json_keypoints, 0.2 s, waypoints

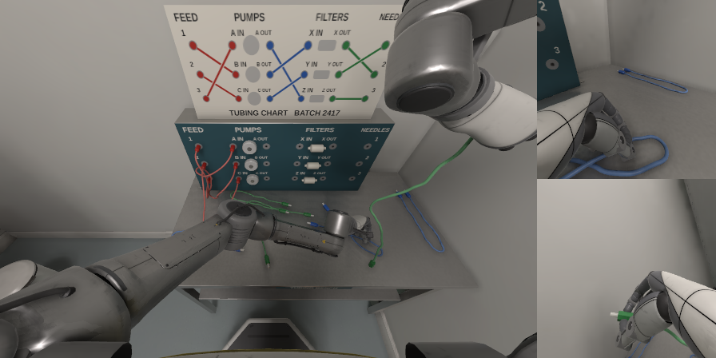R 433 -392 538, 68 -64 -36, -73 -65 -22, 3, tips 17 37 122, 19 63 124, 7 48 68, -11 46 60. L 455 -396 6, -32 -47 -82, -83 56 0, 0, tips 19 -48 121, 20 -58 123, 7 -48 68, -11 -46 60. Base. Head 0 46. Camera 134 -2 686, 69 0 -72, 0 -100 0
{"right": {"points": [351.3, -315.6, 581.7, 440.9, -385.0, 540.5, 424.3, -399.8, 535.6], "thumb": [17.4, 36.6, 121.9], "index": [19.1, 62.7, 123.8], "middle": [7.1, 48.5, 67.5], "ring": [-10.8, 46.4, 60.4]}, "left": {"points": [493.3, -339.4, 104.8, 446.5, -390.7, 6.4, 463.0, -401.9, 6.4], "thumb": [19.4, -48.3, 121.4], "index": [19.6, -57.5, 123.2], "middle": [7.0, -48.2, 67.9], "ring": [-10.7, -46.3, 59.9]}, "base": [0.0, 0.0, 0.000], "head": [0.001, 0.802]}

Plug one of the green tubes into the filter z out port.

{"right": {"points": [351.6, -315.8, 581.1, 440.2, -386.1, 539.7, 425.6, -399.1, 535.4], "thumb": [21.4, 48.6, 118.9], "index": [21.0, 51.4, 118.5], "middle": [7.1, 48.5, 67.6], "ring": [-10.8, 46.3, 60.5]}, "left": {"points": [493.9, -339.4, 102.4, 447.0, -390.5, 3.9, 463.9, -401.9, 3.9], "thumb": [22.4, -71.7, 108.4], "index": [24.7, -34.0, 107.8], "middle": [7.0, -47.5, 68.7], "ring": [-10.7, -46.4, 60.7]}, "base": [0.1, 0.0, 0.000]}
